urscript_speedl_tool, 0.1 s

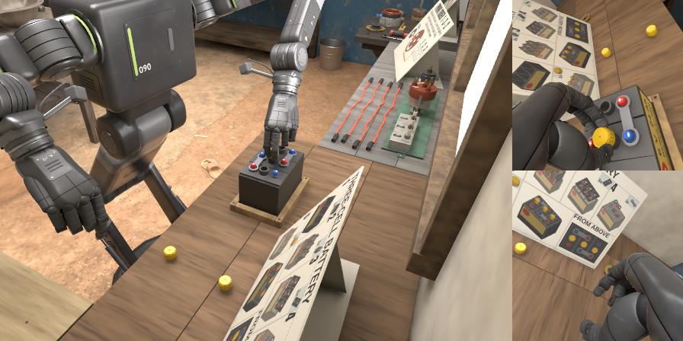R -259 434 422, 0 100 0, 81 0 -59, 20, tips 15 22 124, 15 72 126, 6 44 74, -10 41 66, -21 39 59. L 50 517 765, 0 100 0, 18 0 98, 18, tips 16 -29 124, 23 -62 125, 6 -62 125, -10 -43 56, -22 -41 51. Base. Camera 671, 1 61 80, 100 -2 0

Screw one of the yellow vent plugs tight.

speedl(in_tool([0.000, 0.000, 0.000, 0.00, 0.00, 0.00]), a=5) # right
rq_move(201) # right
set_thumb([0.000, 0.000, 0.000]) # right
set_index([0.000, 0.000, 0.000]) # right
set_middle([0.000, 0.000, 0.000]) # right
set_ring([0.000, 0.000, 0.000]) # right
set_little([0.000, 0.000, 0.000]) # right
speedl(in_tool([-0.008, -0.004, 0.000, 0.00, -0.01, 0.70]), a=5) # left
rq_move(246) # left
set_thumb([0.000, 0.000, 0.000]) # left
set_index([0.000, 0.000, 0.000]) # left
set_middle([0.000, 0.000, 0.000]) # left
set_ring([0.000, 0.000, 0.000]) # left
set_little([0.000, 0.000, 0.000]) # left
set_base([0.000, 0.000, 0.00])
